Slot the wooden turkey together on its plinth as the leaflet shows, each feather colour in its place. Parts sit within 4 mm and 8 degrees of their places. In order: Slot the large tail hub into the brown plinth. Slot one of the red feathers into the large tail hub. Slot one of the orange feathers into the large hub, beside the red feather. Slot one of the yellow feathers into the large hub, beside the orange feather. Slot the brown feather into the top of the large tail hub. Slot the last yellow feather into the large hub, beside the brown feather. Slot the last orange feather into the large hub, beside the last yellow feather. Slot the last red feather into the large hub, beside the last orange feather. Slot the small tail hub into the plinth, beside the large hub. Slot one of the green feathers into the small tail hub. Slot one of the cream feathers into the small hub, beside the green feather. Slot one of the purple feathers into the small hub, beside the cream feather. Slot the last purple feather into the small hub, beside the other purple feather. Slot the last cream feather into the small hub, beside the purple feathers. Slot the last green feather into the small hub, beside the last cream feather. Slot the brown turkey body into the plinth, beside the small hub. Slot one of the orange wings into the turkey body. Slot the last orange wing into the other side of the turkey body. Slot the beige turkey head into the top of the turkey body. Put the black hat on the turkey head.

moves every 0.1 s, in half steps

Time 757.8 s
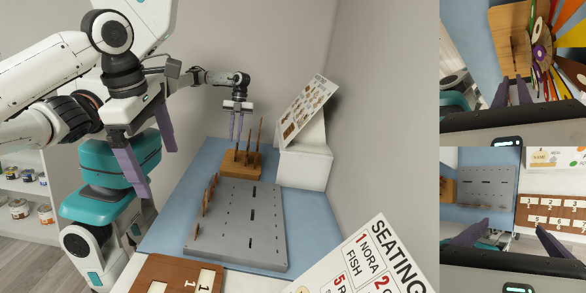C523 R479569366522595521479525406128e410544317 L528609511496597475598500482020e479551582

L464528410512500498500e561478467
L461524413517500496500
L459524414520498496500
L463530413516498497500
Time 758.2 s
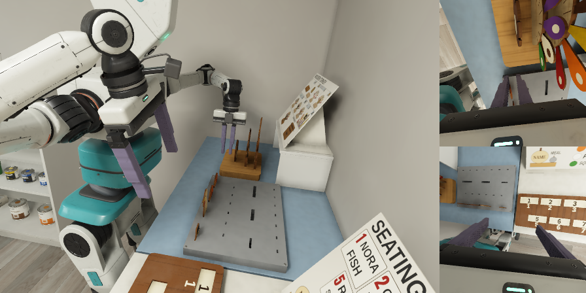C523 R479569366522595521479525405128e410543317 L519615492498599488598500483020e496546571

L468536415512500498500
L470540421509500498500
L475538430507500499500
L482534442504500499500e546502424
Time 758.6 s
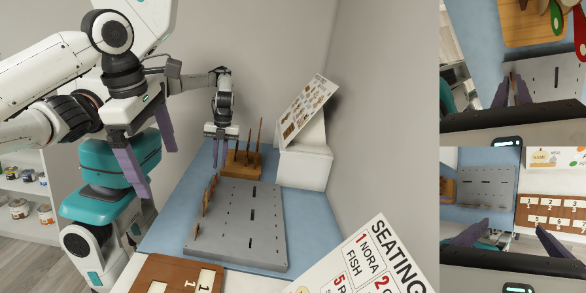C523 R479569366522595521479525405128e410543317 L513623474500600496598500483020e513546551

L488530458504500499500
L492528475504500499500
L495526488
L499526496502500499500
